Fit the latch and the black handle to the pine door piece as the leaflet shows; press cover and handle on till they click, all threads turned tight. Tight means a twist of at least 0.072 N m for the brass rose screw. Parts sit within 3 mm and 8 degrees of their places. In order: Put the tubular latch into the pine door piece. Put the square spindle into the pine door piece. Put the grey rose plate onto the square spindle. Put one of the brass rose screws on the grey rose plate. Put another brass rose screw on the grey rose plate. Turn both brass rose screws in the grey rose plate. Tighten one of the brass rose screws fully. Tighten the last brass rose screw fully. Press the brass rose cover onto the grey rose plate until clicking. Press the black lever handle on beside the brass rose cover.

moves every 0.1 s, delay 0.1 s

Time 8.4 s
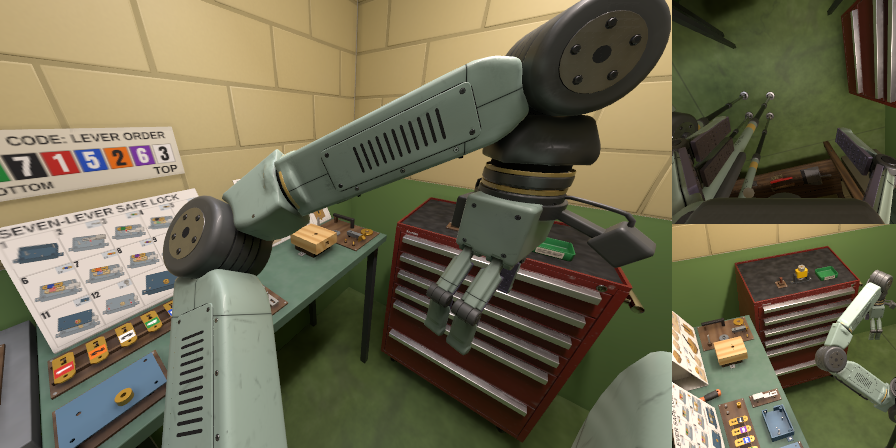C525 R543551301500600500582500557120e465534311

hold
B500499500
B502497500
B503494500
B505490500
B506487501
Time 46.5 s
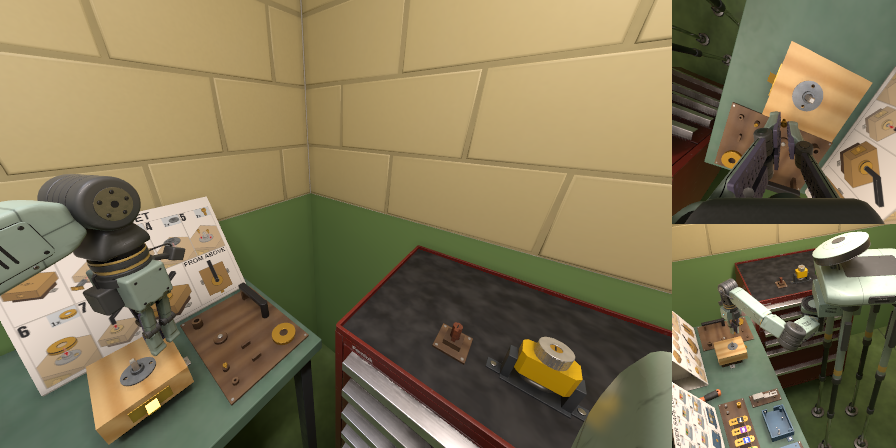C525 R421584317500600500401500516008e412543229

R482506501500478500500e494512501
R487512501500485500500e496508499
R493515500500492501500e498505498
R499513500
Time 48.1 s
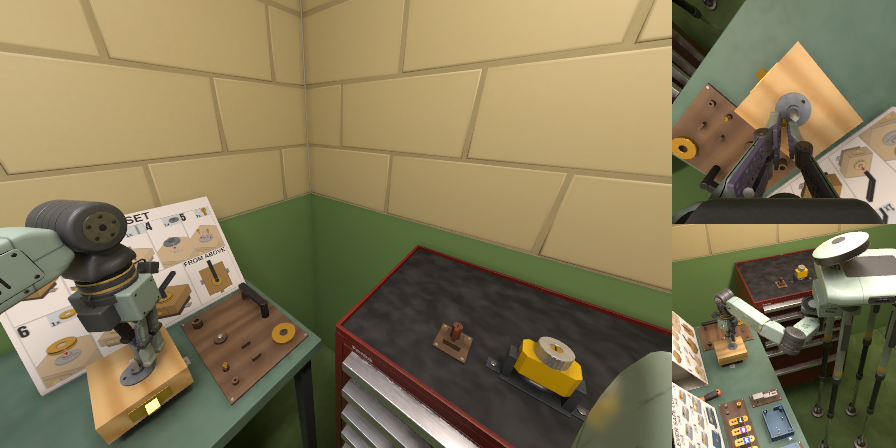C525 R416593317500600500400500491008e410548228

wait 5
R500502500
R500502501
R501502501
R501501499
hold
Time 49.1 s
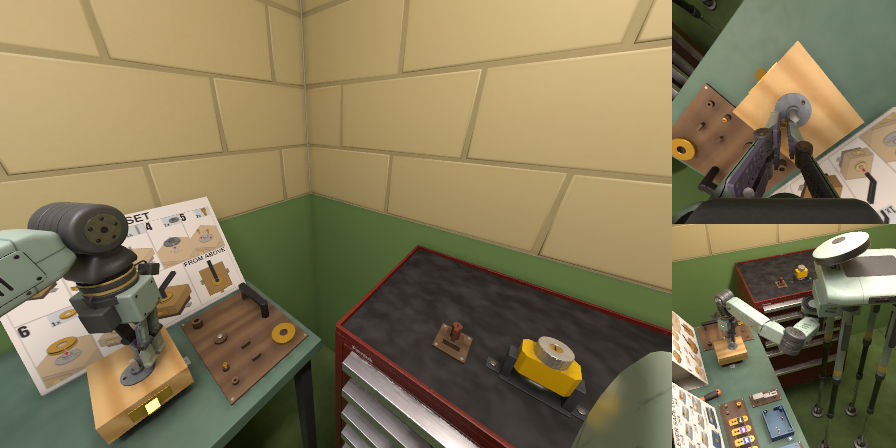C525 R416593317500600500400500491008e410548228

R500501500
R499501501
R499501501
R500502501
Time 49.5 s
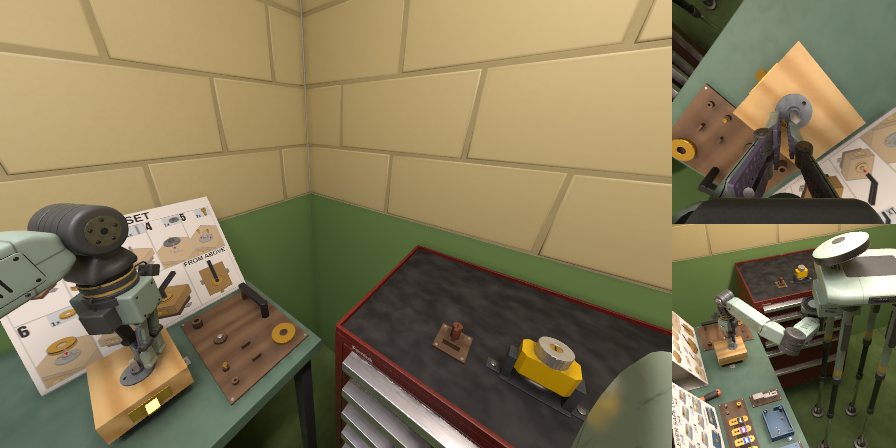C525 R416593317500600500400500491008e410549228

hold
R500502500
R500502500
R500502500500500499500
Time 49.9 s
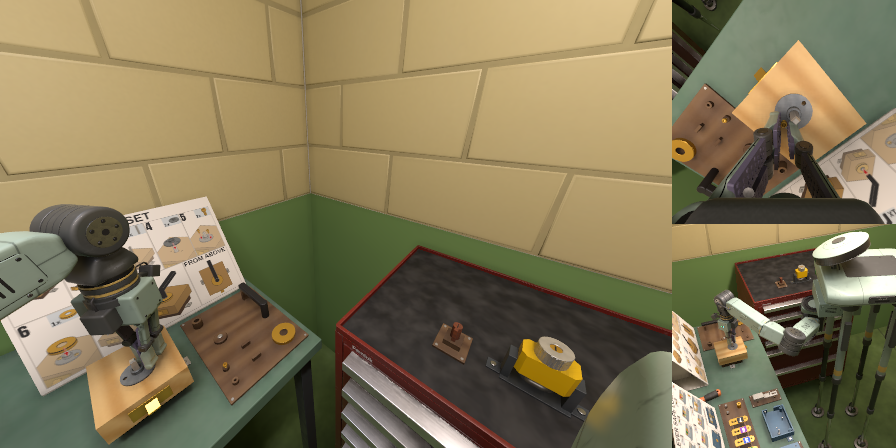C525 R416594317500600500400500491008e409549228

hold
R500502501
hold
R500503500
hold
R500502500
hold
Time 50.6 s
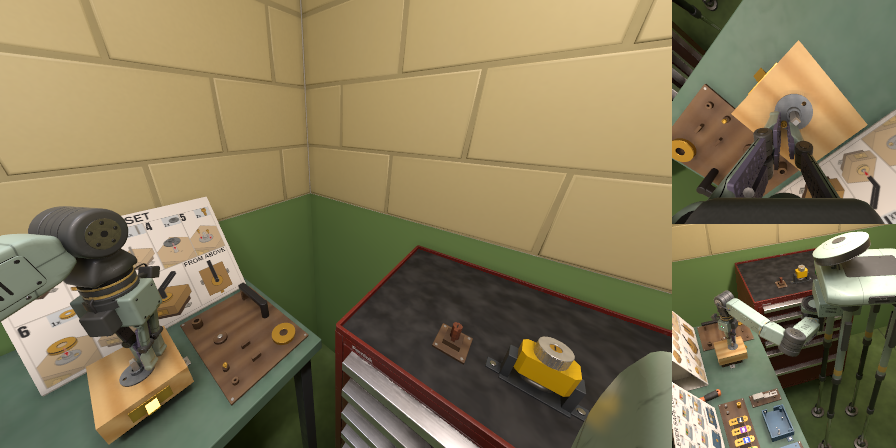C525 R416594317501600500400501491008e409549228

hold
hold
R500501500
hold
R500500500
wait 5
R500500500500501501500
R500501500500504501500
R500502500500508500500
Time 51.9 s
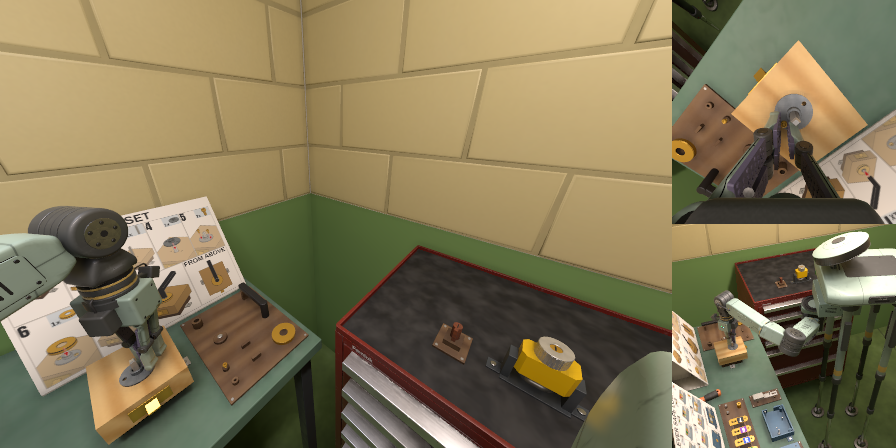C525 R416594317500600500400500492008e409549228

R500502500500514500500
R501502500500519500500
R501502500500520500500
R500502500500519500500
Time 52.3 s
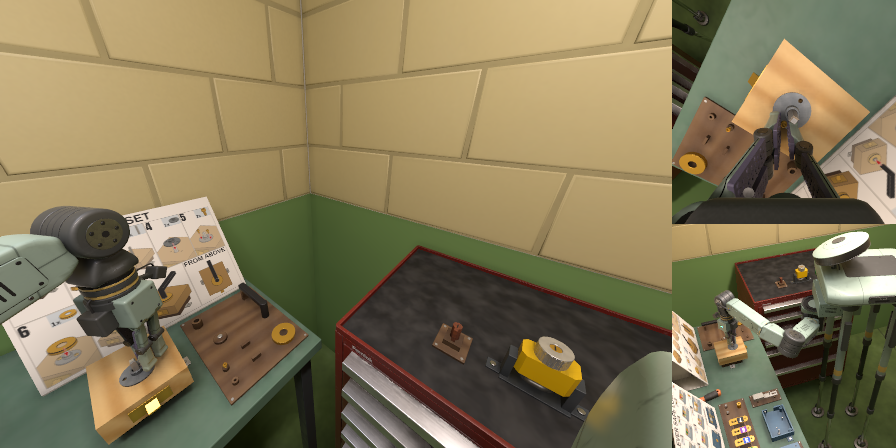C525 R416594317500600500401500511008e408551229

R500502500500516500500
R500502500500513500500
hold
hold
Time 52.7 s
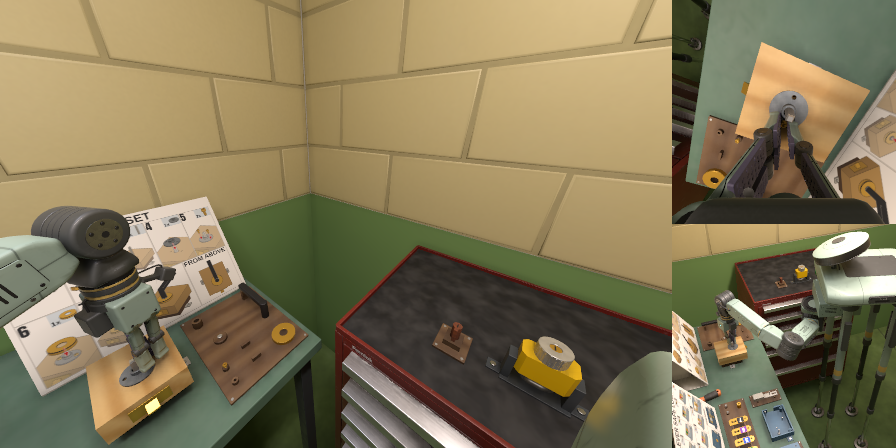C525 R416594317500600500406500535008e407554229

R500502500500501500500
hold
hold
R500500500
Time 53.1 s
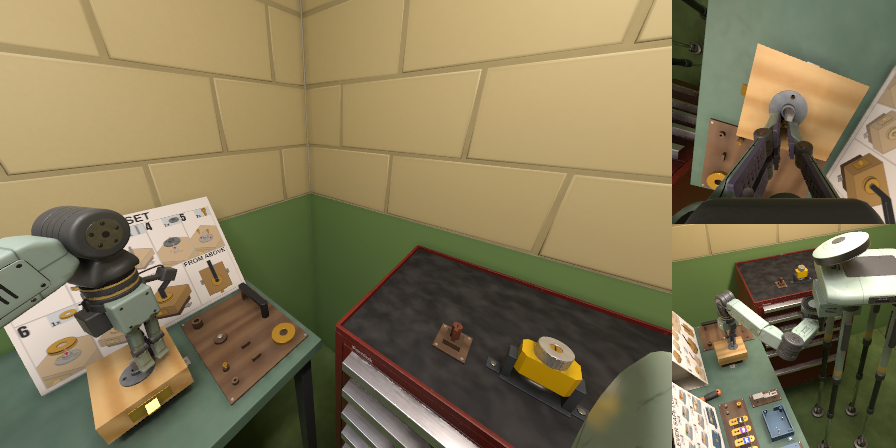C525 R416594317500600500407500536008e407554229

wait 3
R500500500500500500510
R500500500500500500508
hold
hold
